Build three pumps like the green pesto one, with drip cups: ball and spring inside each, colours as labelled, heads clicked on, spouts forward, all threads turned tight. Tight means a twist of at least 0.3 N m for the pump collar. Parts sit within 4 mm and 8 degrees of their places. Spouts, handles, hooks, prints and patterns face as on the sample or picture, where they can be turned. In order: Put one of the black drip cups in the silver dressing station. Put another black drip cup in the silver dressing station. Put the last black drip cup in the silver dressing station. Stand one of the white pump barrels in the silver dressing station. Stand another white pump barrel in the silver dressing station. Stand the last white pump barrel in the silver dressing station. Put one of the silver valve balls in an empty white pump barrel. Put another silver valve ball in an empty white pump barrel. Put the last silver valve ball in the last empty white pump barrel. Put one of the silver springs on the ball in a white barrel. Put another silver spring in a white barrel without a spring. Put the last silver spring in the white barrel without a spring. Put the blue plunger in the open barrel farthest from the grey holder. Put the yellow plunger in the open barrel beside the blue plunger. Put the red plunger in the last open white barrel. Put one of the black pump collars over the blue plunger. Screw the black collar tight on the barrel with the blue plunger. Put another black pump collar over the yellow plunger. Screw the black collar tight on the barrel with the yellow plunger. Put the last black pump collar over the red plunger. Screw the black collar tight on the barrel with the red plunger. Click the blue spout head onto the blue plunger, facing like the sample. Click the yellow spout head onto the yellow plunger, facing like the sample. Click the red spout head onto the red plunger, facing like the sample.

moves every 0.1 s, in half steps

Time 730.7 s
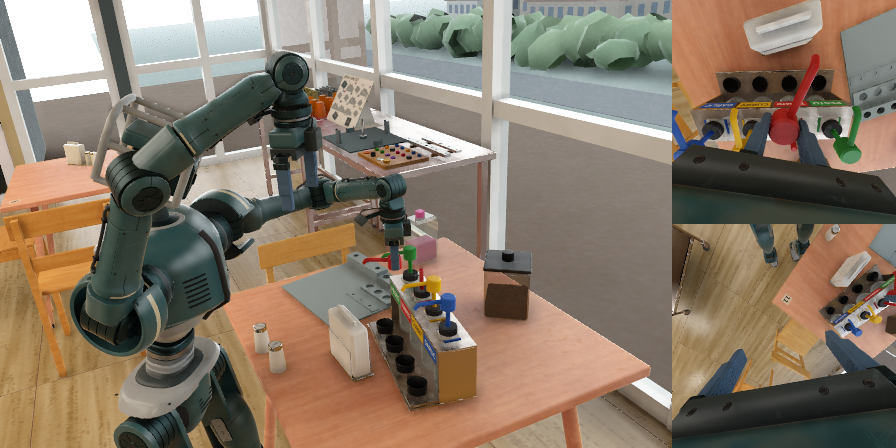C523 R477590493499600500531500595110e414570472 L526678594500600499500501600036e476642647

L549498504500462500500
L547502511499462498500
L546508520499462498500
L547512530500468500500
L544518535500478500500
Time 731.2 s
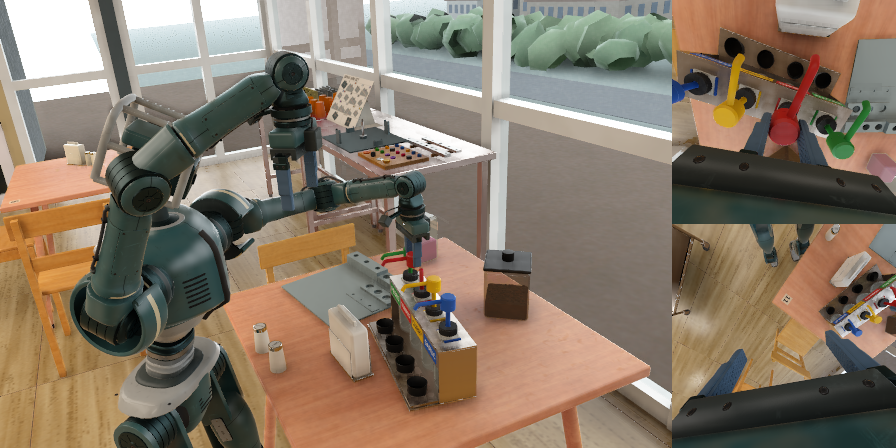C523 R477590493499600500531500595110e414570472 L538679598500600499467501594036e480642641

L532516528502488499500
L516510518
L505502509
hold
hold
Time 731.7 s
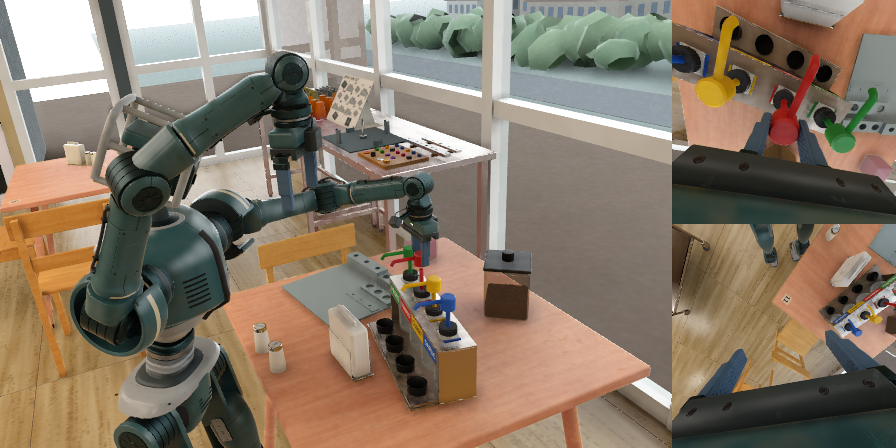C523 R477590493499600500531500595110e414570472 L543681602500600500462500592036e481643641

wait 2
L500506500498502501500
L500514500
L500518500e495500506
L500516500
L500512500
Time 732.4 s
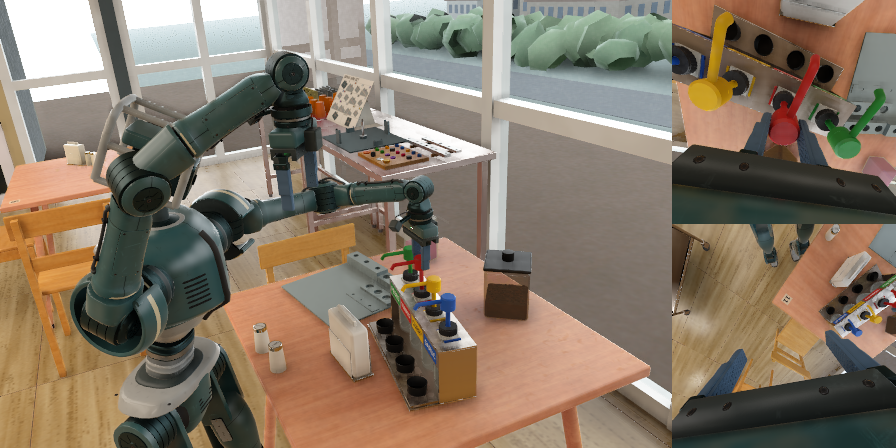C523 R477590493499600500531500595110e414570472 L543684603500600499463501593036e480643641

L499514498
L501514498
L500518500
L500524500
L500526500
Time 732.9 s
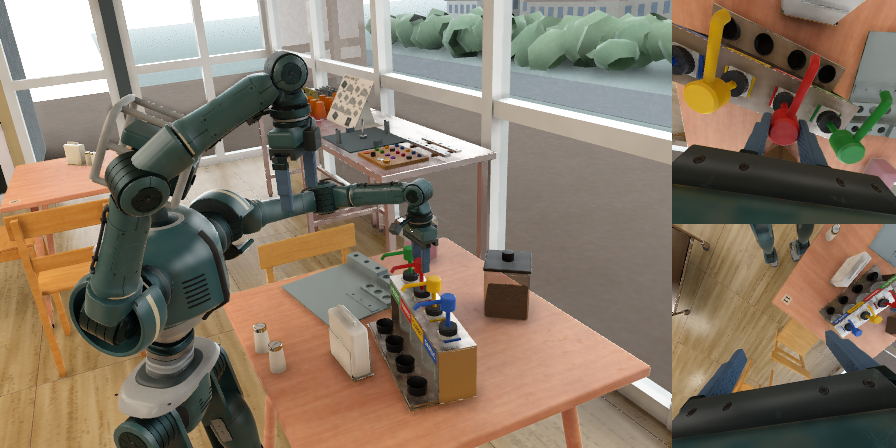C523 R477590493500600500531500595110e414570472 L543686602501600499463501593036e480644642

L500524500
hold
hold
L500530500502502499500
L500536500501500498500
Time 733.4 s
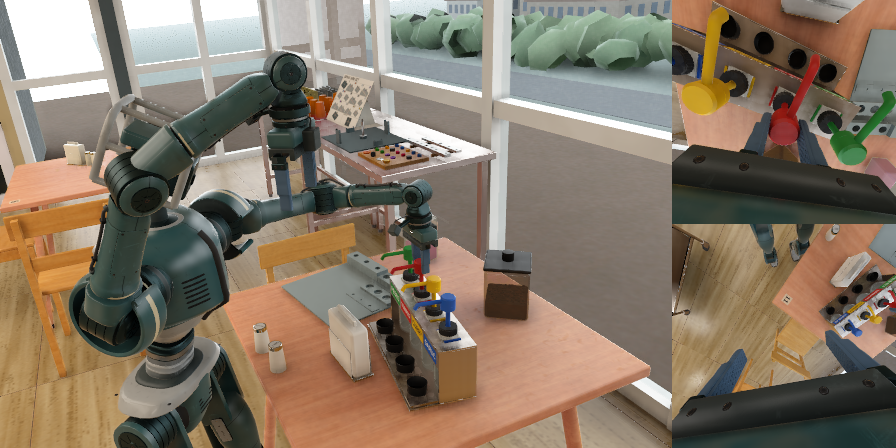C523 R477590493500600500531500595110e414570472 L543687602503600499463502593036e480644642

L500542500496496501500
L500546500494496508500
L500548500498504513500
L500544500504512513500
L500544500509512508500
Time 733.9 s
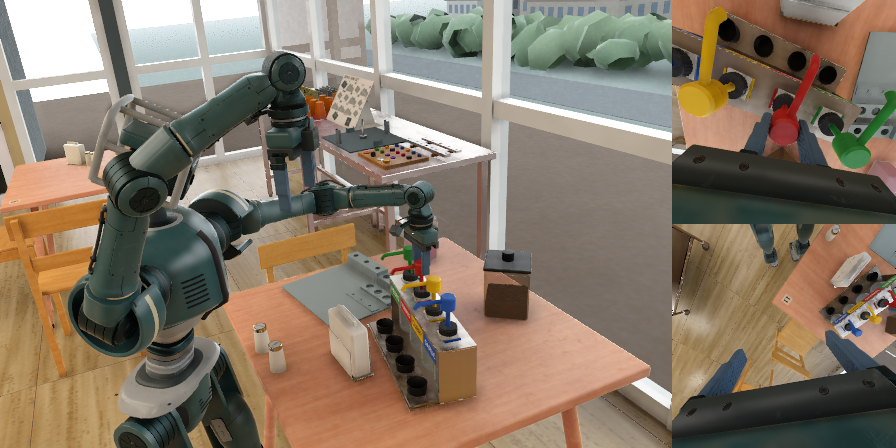C523 R476590493500600500531500595110e414570472 L543688602499600498465501594036e480645641

L500544500509506501500
L500546500504496499500
L500546500499488496500
L500546500494488500500
L500546500494494506500
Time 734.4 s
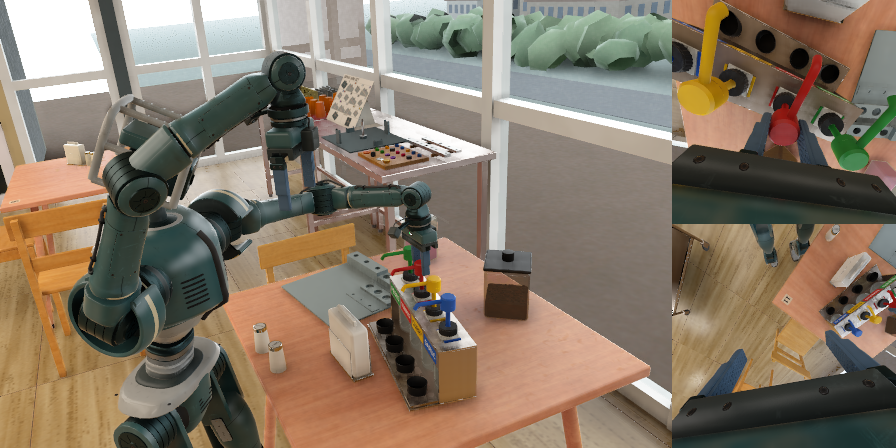C523 R476590493500600500531500595110e414570472 L543688602503600498460503592036e479645642

L500546500497502511500
L500546500502506514500
L500546500503506510500
L500546500503504503500
hold
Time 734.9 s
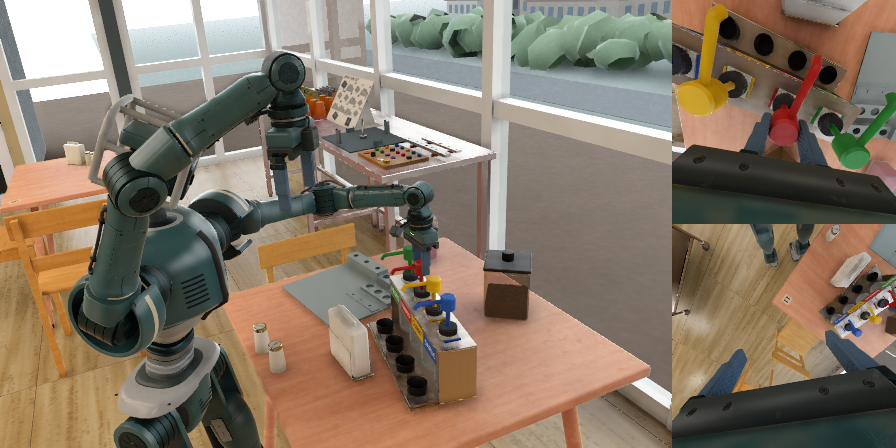C523 R476589493500600500531500595110e414570472 L543688602500600498462502593035e480645641

hold
L500530500501502502500
L500516500
L500508500501502502500
L500502500
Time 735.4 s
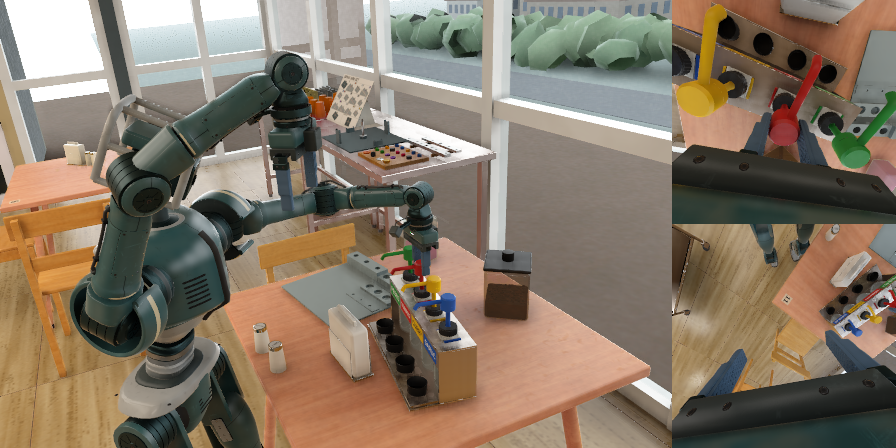C523 R477590493499600500531500595110e414570472 L543688602500600499463501593035e480645642

L500498500500500500500
L500494500
hold
hold
hold
L500502500
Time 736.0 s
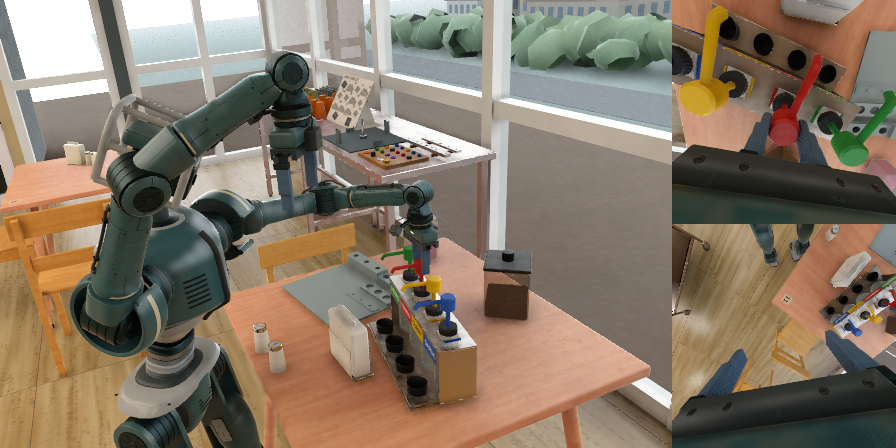C523 R477590493499600500531500595110e414570472 L543687602500600499463501593035e480645642

L500504500500500500514
L500504500
hold
hold
L500500500
